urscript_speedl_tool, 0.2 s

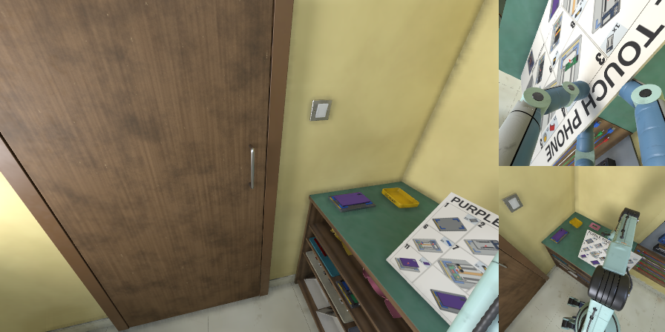R 643 364 252, -2 100 -1, 97 2 25, 17, tips 0 0 144, 18 17 150, -18 17 150. Base. Head -33 29. Camera 620, 0 48 88, 100 0 0

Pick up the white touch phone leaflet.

speedl(in_tool([0.002, 0.058, 0.027, 0.00, 0.00, 0.00]), a=5)
rq_move(222)
set_thumb([0.000, 0.000, 0.000])
set_index([0.007, -0.002, 0.000])
set_middle([0.000, 0.000, 0.000])
set_base([0.000, 0.000, 0.00])
set_head([0.00, 0.00])
